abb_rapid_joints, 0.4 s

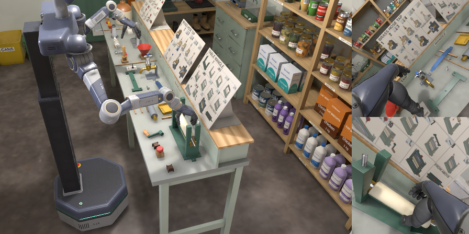R joints 64 59 -87 77 48 -50 17, 578 -350 142, 0 -1 -100, 100 0 0, 59, tips 14 10 125, 21 84 126, 4 84 126, -12 83 122, -27 86 110. L joints 87 59 -56 98 72 -88 -19, 431 437 319, 0 0 -100, -97 26 0, 96, tips 15 12 123, 21 -106 124, 4 -106 125, -13 -107 122, -28 -104 102. Torso joints 695. Base. Camera 102 -1661 1243, 24 76 -61, 96 -29 2
T_ROB_R: MoveAbsJ [64.0,59.2,-87.0,77.3,48.2,-50.3,17.5], vmax, fine, tool0;
T_ROB_R: g_MoveTo 58.8;
T_ROB_R: Set_thumb [14.5,9.9,124.6];
T_ROB_R: Set_index [20.5,83.6,125.5];
T_ROB_R: Set_middle [3.7,83.8,125.7];
T_ROB_R: Set_ring [-12.5,83.4,121.6];
T_ROB_R: Set_little [-27.4,86.0,109.6];
T_ROB_L: MoveAbsJ [86.8,59.3,-55.7,97.9,72.2,-88.5,-19.4], vmax, fine, tool0;
T_ROB_L: g_MoveTo 96.0;
T_ROB_L: Set_thumb [15.1,12.0,123.1];
T_ROB_L: Set_index [21.1,-105.7,124.2];
T_ROB_L: Set_middle [4.0,-106.2,125.3];
T_ROB_L: Set_ring [-12.5,-106.9,121.5];
T_ROB_L: Set_little [-28.1,-104.4,102.2];
Set_torso [695.2];
Set_base [0.0,0.0,0.0];

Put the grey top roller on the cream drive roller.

T_ROB_R: MoveAbsJ [68.8,62.9,-86.2,91.0,48.4,-59.5,23.6], vmax, fine, tool0;
T_ROB_R: g_MoveTo 59.4;
T_ROB_R: Set_thumb [15.5,8.9,124.6];
T_ROB_R: Set_index [20.5,83.8,125.5];
T_ROB_R: Set_middle [3.8,84.0,125.8];
T_ROB_R: Set_ring [-12.5,85.3,121.6];
T_ROB_R: Set_little [-27.3,86.5,109.6];
T_ROB_L: MoveAbsJ [86.9,59.3,-55.7,98.0,72.3,-88.5,-19.4], vmax, fine, tool0;
Set_base [0.0,0.1,0.0];
